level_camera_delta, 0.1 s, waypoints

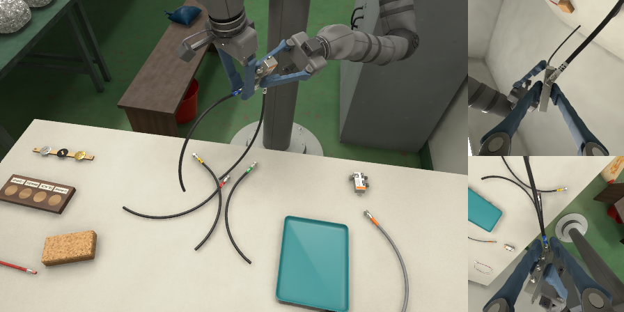R 1 486 573, 13 99 11, -65 0 76, 18. L 45 464 590, -75 -13 -64, 54 44 -72, 16. Camera 753, -3 78 62, 100 4 0

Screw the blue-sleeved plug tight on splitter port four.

R500500500499500500482 L500499500500500500484
